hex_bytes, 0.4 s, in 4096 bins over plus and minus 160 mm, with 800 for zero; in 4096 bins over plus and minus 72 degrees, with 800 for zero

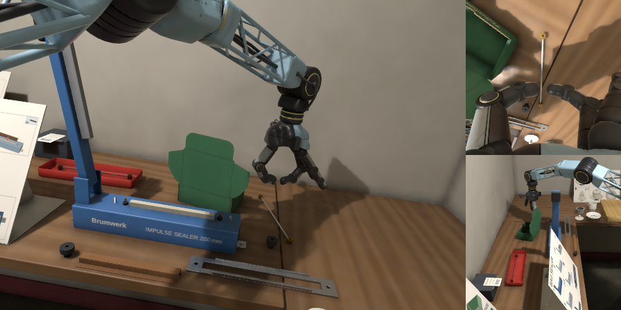R 168 339 743, -1 100 0, 97 1 23, 11, tips 0 -19 157, 30 124 157, 0 16 160, -30 123 159. Camera 437, 4 34 94, 99 -12 0

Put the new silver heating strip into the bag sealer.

7FF7EF9F080A7F97F5ED3800800800800800800800800800800800800
